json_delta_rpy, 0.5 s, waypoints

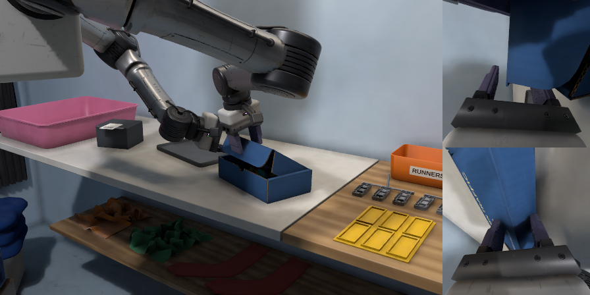R 514 25 116, 25 1 -97, -97 -2 -25, 50. L 546 131 102, 93 -22 -29, -29 6 -96, 61. Base. Camera -91 -892 431, 48 83 -28, 86 -50 -1

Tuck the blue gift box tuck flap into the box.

{"right": {"position": {"x": -4.4, "y": -1.2, "z": -26.7}, "rotation": {"roll": 0.1, "pitch": -0.7, "yaw": 0.1}}, "left": {"position": {"x": -3.8, "y": -0.4, "z": -9.0}, "rotation": {"roll": 0.7, "pitch": 0.7, "yaw": -0.1}, "grip": 0.69}}
